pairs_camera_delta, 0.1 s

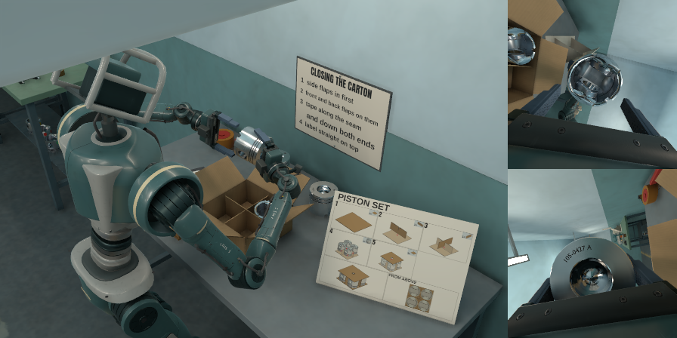R 9 -76 1682, -47 -62 63, -9 74 67, 105. L -69 -97 1693, 81 45 -38, 13 -76 -63, 110. Base. Camera 1228, -2 -83 -56

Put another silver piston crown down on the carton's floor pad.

R: position x=+0 y=-2 z=-1 rotation rx=+0.1 ry=-0.1 rz=+0.1 grip=-11 | L: position x=+17 y=-4 z=+9 | base forward=+0 left=+0 turn_left=+0.0
